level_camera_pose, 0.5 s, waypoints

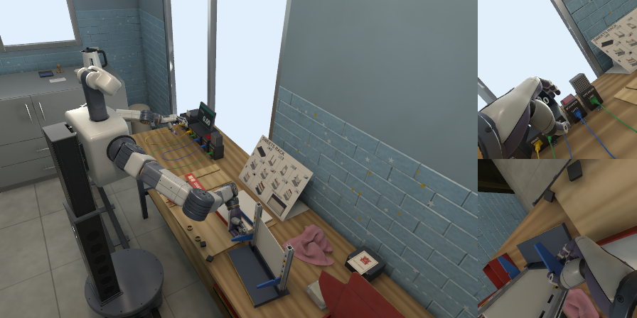R 93 1074 945, 65 12 -75, -33 93 -13, 16, tips 17 25 124, 15 67 125, 7 45 63, -10 43 56, -22 42 51. L -302 984 1716, 60 79 11, -76 61 -24, 64, tips 15 -7 124, 24 -86 126, 6 -87 125, -10 -40 66, -22 -39 60. Base. Camera 1176, 3 57 82, 100 -6 0
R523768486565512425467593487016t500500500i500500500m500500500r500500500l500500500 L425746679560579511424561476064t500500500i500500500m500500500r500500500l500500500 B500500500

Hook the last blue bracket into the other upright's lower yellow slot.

R523769486565512425467593486003t500502500i501497499
